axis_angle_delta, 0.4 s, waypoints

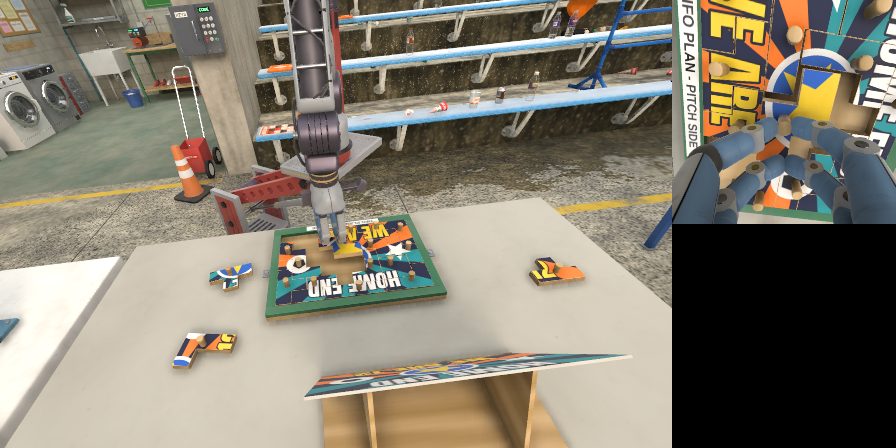R 522 -334 876, 0 -1 -100, 76 -65 0, 8, tips 18 -11 146, 18 13 146, -18 6 143, -18 -6 144. Base. Camera 872 -768 1335, -48 63 -61, 83 55 -8

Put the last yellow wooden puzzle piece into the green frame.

position: -0.1 0.0 -0.8; rotation: 0.22 -0.67 0.71 0.2; gripper: 0.0; thumb: 0.0 1.0 -0.4; index: 0.0 -1.5 -0.7; middle: 0.0 -0.8 -0.4; ring: 0.0 0.8 -0.4
base: 0.0 0.0 0.0
